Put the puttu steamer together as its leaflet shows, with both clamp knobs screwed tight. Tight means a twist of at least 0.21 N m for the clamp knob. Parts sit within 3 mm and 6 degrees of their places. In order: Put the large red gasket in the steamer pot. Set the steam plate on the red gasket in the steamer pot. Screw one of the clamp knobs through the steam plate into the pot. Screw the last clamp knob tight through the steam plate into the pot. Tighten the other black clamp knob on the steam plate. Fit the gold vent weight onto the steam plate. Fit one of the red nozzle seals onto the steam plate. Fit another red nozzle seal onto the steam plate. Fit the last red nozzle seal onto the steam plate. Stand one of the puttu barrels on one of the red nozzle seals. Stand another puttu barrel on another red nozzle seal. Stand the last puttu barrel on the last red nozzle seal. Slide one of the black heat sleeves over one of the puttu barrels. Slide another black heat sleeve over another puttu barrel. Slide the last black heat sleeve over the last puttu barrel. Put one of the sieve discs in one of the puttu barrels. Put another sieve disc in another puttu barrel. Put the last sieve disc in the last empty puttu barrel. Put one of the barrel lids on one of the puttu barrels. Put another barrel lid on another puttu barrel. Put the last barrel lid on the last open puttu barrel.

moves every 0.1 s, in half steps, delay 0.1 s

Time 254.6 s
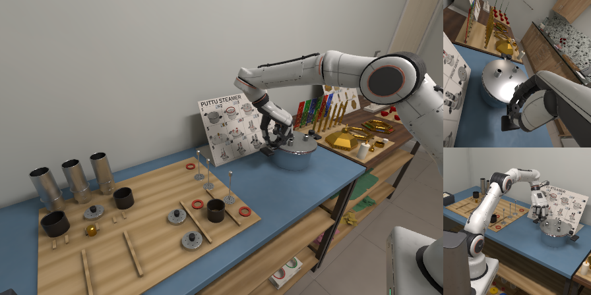C530 R554614452500600501600500497019t521546676i533585678m509587678r485561580l469559572e590528370

R500500498498528500500t501501500i500497499r500499502l501499502
Rt501502499i499496498m500496498
Rm500497498
hold
Rt501502500i500498500m500498500
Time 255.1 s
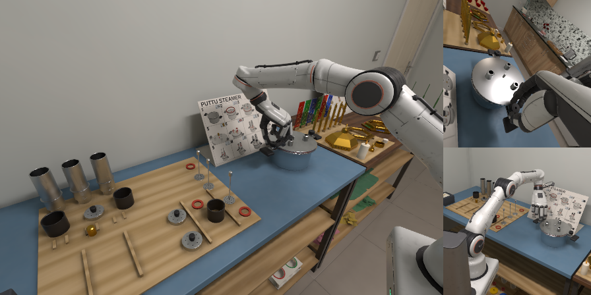C530 R554614452500600500598500479019t521546676i534586678m509587677r485560582l469558574e588537376

Rt500501500i500499500m500499500
Rt500499500i500501500m500501500l500500499
Rt500498500i500501500m500502500l500500499
R500498498t500497500i500502500m500502500l500501500
Rt500497500i500502500m500503500l500500501
Rt500494501i500508500m500507500r500499503l501499502
Ri499509500r500500505l500500504
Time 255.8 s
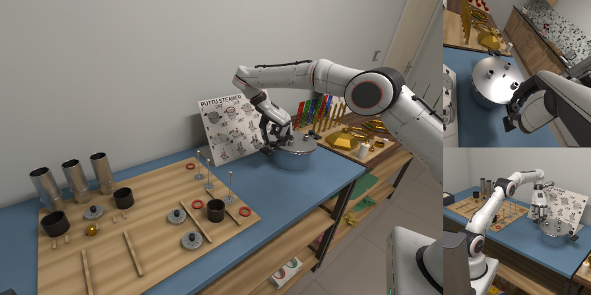C530 R554614452500600500598500479026t521543676i534589678m509590678r485560582l468558574e588537376

Ri499507500m500504500r500499506l501498506
Ri500501500r500500505l501499505
R502498498500492500500l501500504
R504498496500466500500r500500503l501500502
R504498492500438500500r500500503l500500502
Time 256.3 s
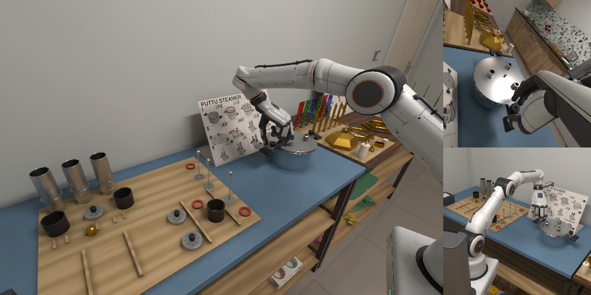C530 R554614452500600500599500485036t521538677i534596678m509596678r486559589l469557581e588537375

R504496492502422502500l500499502
R502496494502416502500r500499502
R502496496502412500500l501499501
R502496498502410500500r500499501l501499501
R502498496502408500500r500499501
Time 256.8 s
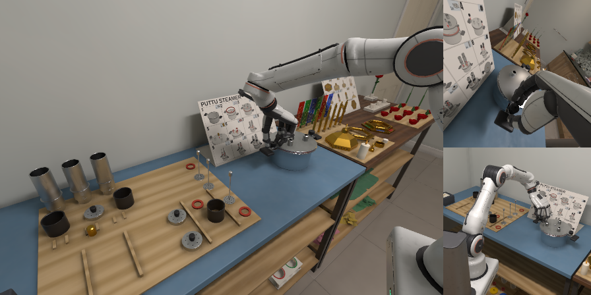C530 R555614451500600499582500558036t521538677i534595678m509596678r486558593l469556584e597516360

R504498496502408502500
R504498496502410502500
R504498496502416502500
R502496496502422502500
R504496498500432504500
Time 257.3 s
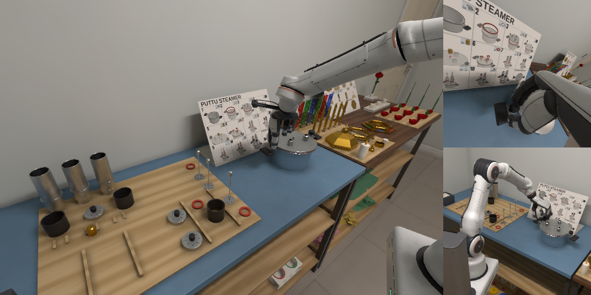C530 R555614450501600499511501599036t521538677i534595678m509595678r486557594l470555584e613503347

R504496500500446504500
R504496502502456502500
R504498500502460502500
R504498500500464502500
R504496502500468502500
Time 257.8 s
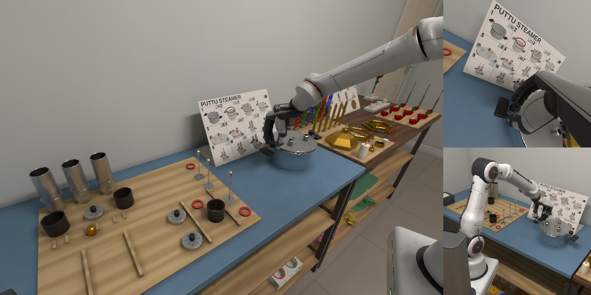C530 R555614450501600500464501593036t521538677i534595678m509595678r486557594l470555584e620500345

R502496502500470502500
R502498500500470502500
R504498500500470502500
R502498500498466502500
R502498500498464502500
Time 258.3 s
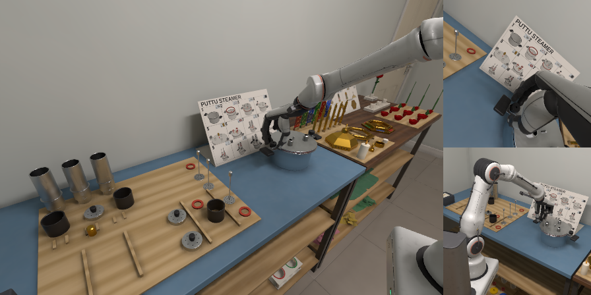C530 R555614451501600500439501579036t521538677i534595678m509595678r486557594l470555584e622500347

R502498500500464502500
R502498500500460502500
R500498500498450502500
R500498502498446502500
R502498502498438502500
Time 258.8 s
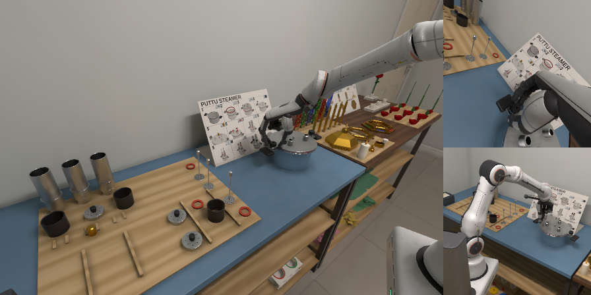C530 R555614451501600500412501548036t521538677i534595678m509595678r486557594l470555584e622503353

R502498500498424502500
R502498502498416502500
R502498502496414500500
R502500502496412500500
R500500500496418500500
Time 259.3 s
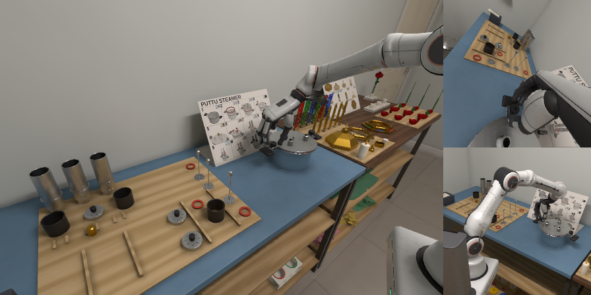C530 R555614451501600501403501475036t521538677i534595678m509595678r486557594l470555584e619513370

R500500500496426500500
R502500498496452498500
R502500498
hold
hold
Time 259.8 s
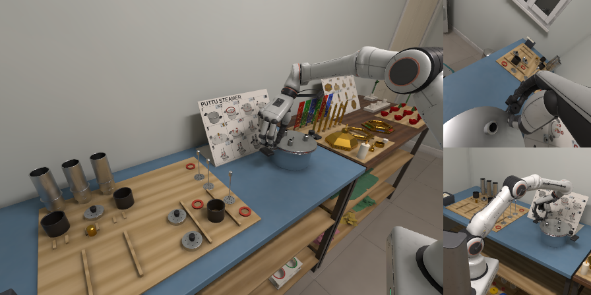C530 R555614452500600500424500436036t521538677i534595678m509595678r486557594l470555584e613526382

hold
hold
Rt500505500i500495500m500496500
Rt500506500
Rt500506500i500494500m500495500
Rt500505500i500494500m500495500
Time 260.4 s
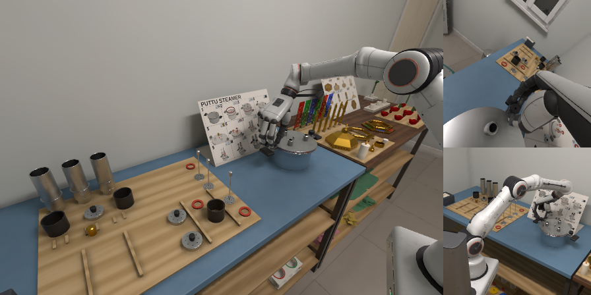C530 R555614451501600500423500436029t521542677i534592678m509593678r486557594l470555584e613527383

Rm500495500
Rt500502499i500499500m500500499
R500498498500508500500t500502499i500499500m500498500
R500498496500530500500
R502498496500556500500t500504499i499498499m500499500
